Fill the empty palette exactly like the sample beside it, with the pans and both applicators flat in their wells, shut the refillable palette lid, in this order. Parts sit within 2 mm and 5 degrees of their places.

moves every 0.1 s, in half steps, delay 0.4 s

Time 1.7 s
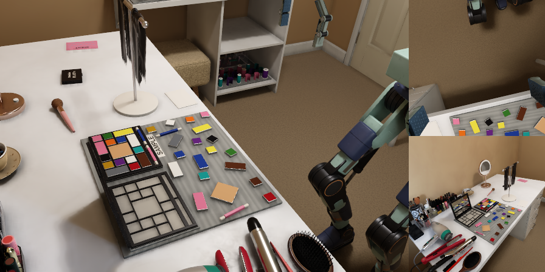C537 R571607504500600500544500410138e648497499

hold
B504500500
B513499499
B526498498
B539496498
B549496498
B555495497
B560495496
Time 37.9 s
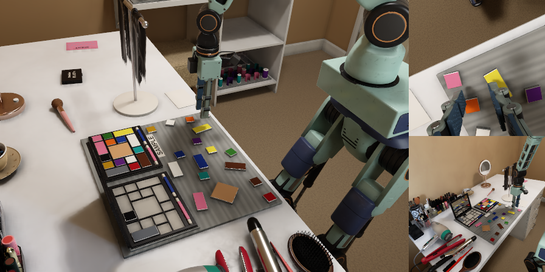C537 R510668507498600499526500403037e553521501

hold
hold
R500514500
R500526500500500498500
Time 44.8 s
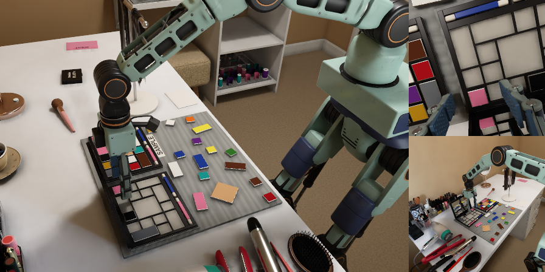C537 R459671426499600500544500410069e531557453

R611496501502464498500
R611500501500464498500
R611504501501466496500
R611504501501466496500
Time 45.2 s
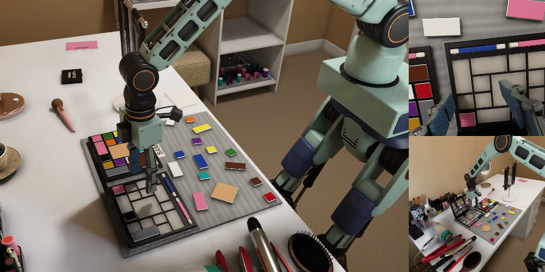C537 R478667426499600500562501421069e539540454

R609502501503464496500
R601504503502466498500
R579506502500472498500
R555508501501478496500
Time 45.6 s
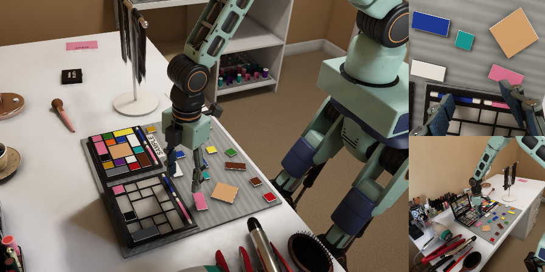C537 R502668426499600500581501441069e547527455

R535510500501484496500
R516508499500490498500
R506504501
hold
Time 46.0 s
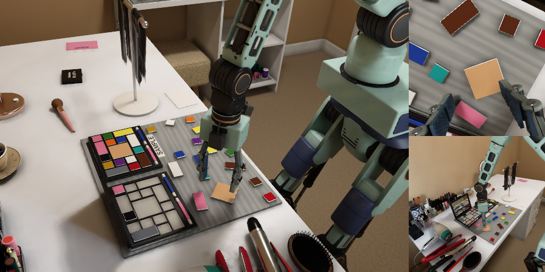C537 R520669426500600501592500460069e553522454

R500500500
hold
R500508500
R500520502
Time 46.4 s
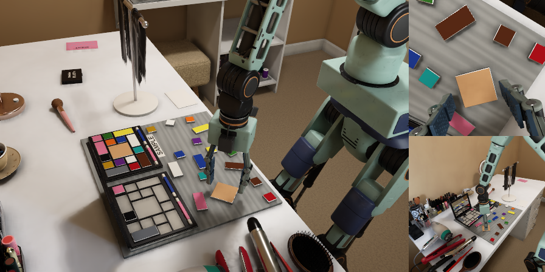C537 R523670426500600501593500464069e553522453

R500526502
R500524500
R500516500
R500512500500502500500
hold
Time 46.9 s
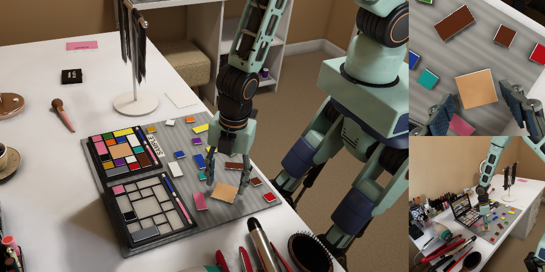C537 R523672427501600501593500464069e551524452

R500502500
hold
hold
hold
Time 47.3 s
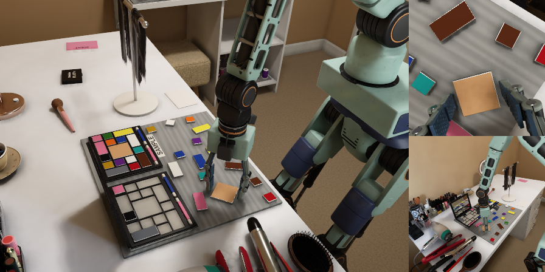C537 R523676427501600501593500464069e549526451

R500500500500500500485
hold
hold
hold
R500492500
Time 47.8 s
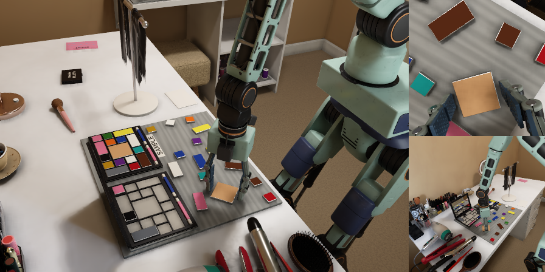C537 R523676427501600501593500464066e550526451

R500480500500500500497
R489470496500506500497
R469464491500516500497
R442470482500526500497
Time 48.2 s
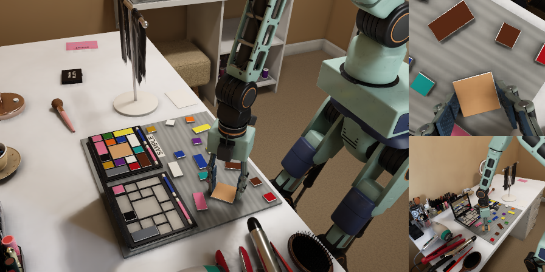C537 R523675427501600501593500464057e550526451

R415480475500536500497
R400490470500542500497
R396498468500544500497
R398502468500542500497e464558484
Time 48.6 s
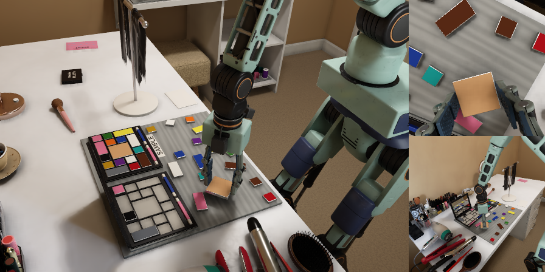C537 R516668424501600501588500453057e551524453

R398504468500542502497e464562484
R405504473500540502497
R425506477500536502497
R448510485499528504500
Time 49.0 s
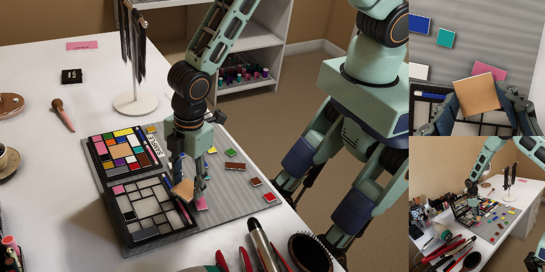C537 R493668418502600501569499427057e544535450

R471512491499518504500
R487510496500510502500
R494506497
hold
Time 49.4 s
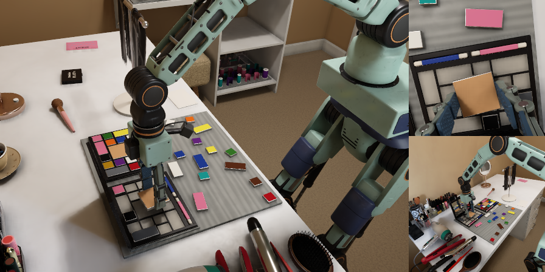C537 R477669413502600501547500412057e538547446

hold
hold
hold
R502508500500502500500
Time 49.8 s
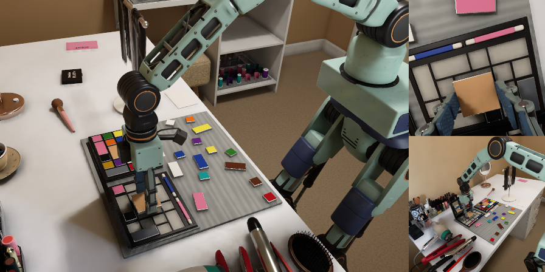C537 R475671412501600501543500409057e537550445

R502516500
R502518500
R500512500
R500508500
R500506500
hold
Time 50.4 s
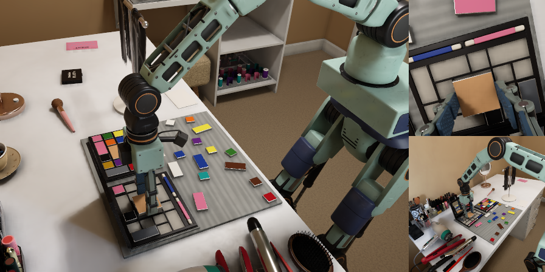C537 R475673412501600501542500409057e537551445

hold
hold
R500500500500500498510
R500500500500500498507
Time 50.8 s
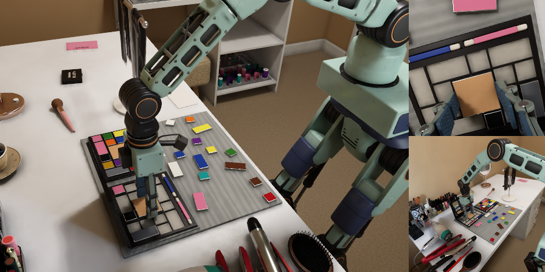C537 R475675412501600501542500409057e536552445

hold
hold
R500492500
R500480502
R510472512500498500500
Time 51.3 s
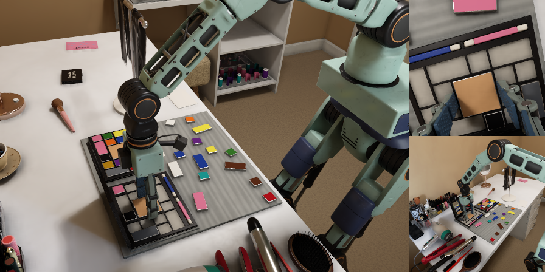C537 R475675412502600501542500409064e536552445

R528472527500496500500
R547476547500494502500
R564484566500492500500
R574490576500490500500
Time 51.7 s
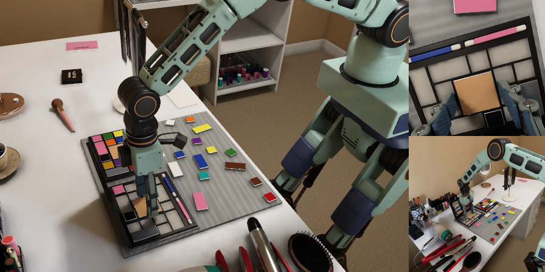C537 R475672413502600501542500409064e537549446

R576496578500490498500
R578500578502490498500
R577502580502490498500
R578500578500490498500
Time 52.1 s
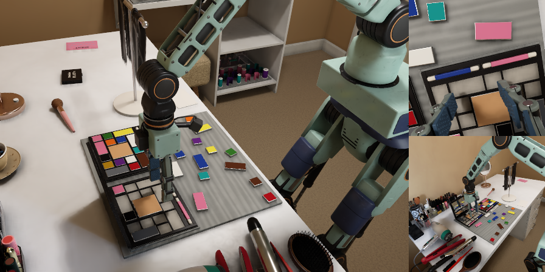C537 R487668424501600500547500412064e543534453

R578500578500492498500
R578502579500492498500
R578502578500490498500
R569504571500490500500
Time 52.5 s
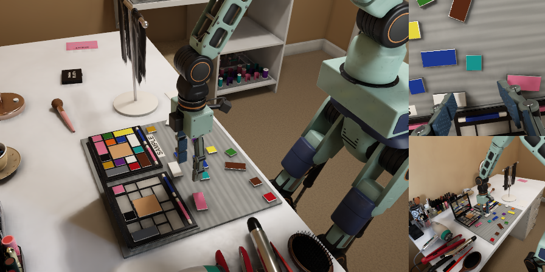C537 R504667441500600501553500416064e549523462

R555504556502492500500
R540506539502494498500
R522510524500496498500
R512510514500498498500
